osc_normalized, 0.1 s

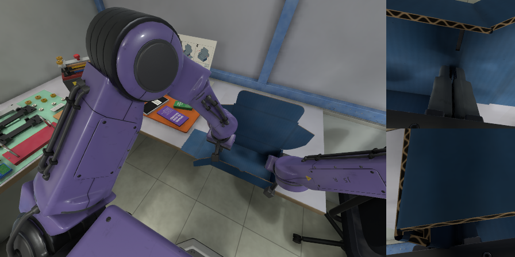R 530 -105 30, 63 -1 -78, 0 100 -1, 14. L 508 116 25, 27 0 -96, 1 100 0, 7. Base. Camera 112 38 576, 59 31 -75, 46 -89 0

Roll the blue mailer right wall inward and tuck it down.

[0.000, 0.000, 0.000, 0.000, 0.000, 0.000, 0.78, 0.000, 0.000, 0.000, 0.000, 0.000, 0.000, 0.88, 0.000, 0.000, 0.000]
